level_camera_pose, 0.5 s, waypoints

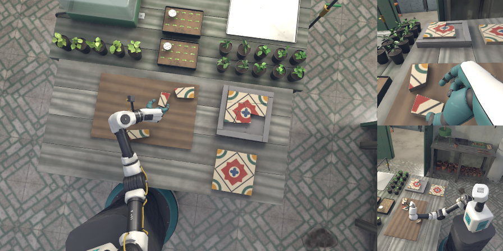R -136 1140 227, 24 75 62, 94 -2 -33, 37, tips 15 11 125, 15 82 125, 6 44 74, -10 40 66, -21 39 60. Base. Camera 2042, 0 99 10, 100 0 0
R466785307524575562594498467037t500500500i500500500m500500500r500500500l500500500 B500500500

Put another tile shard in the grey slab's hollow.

R468798315521580557594499467037
